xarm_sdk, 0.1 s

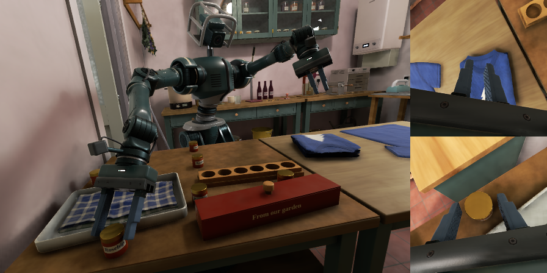R 545 -729 861, 41 -53 -74, -79 -62 0, 57. L 631 -48 1066, 43 -19 -88, -88 -30 -36, 18. Base. Camera 888 -768 1105, -76 60 -26, 64 77 -8
right.set_servo_cartesian([545.5, -729.1, 861.3, 179.7, -42.1, -51.6])
right.set_gripper_position(437)
left.set_servo_cartesian([631.3, -48.3, 1065.9, -157.6, -17.1, -78.5])
left.set_gripper_position(142)
base.move(0.0, 0.0, 0.0)

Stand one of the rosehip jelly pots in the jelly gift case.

right.set_servo_cartesian([545.3, -729.1, 861.5, 179.7, -42.1, -51.5])
right.set_gripper_position(128)
left.set_servo_cartesian([631.3, -48.3, 1065.9, -157.6, -17.1, -78.4])
base.move(0.0, -0.2, 0.0)
